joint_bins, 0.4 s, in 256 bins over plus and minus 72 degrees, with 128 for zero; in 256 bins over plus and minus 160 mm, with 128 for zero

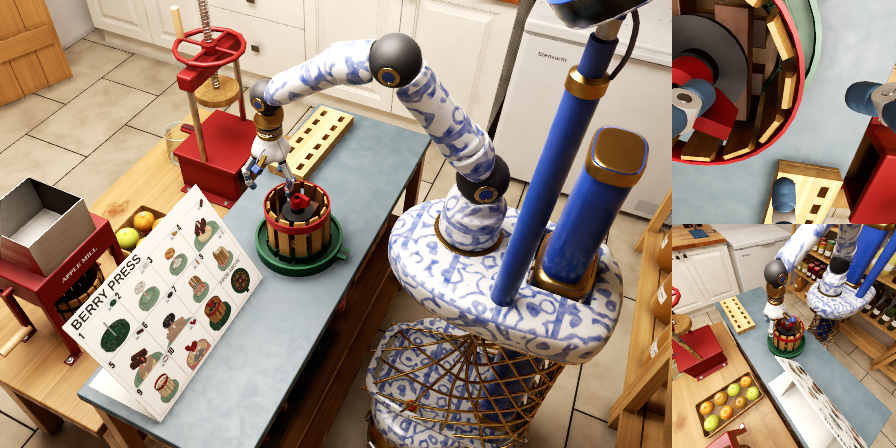R joints -23 32 -20 96 12 53 19, 541 71 189, 1 -1 -100, 94 -35 1, 89, tips 0 -55 147, 44 25 147, -44 25 147. Torso joints 578. Base. Camera -29 945 1164, 28 -61 -74, -90 -43 1

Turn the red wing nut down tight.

131 119 131 143 124 122 113 153 128 129 128 128 128 128 128 128 128 128 128 128 128
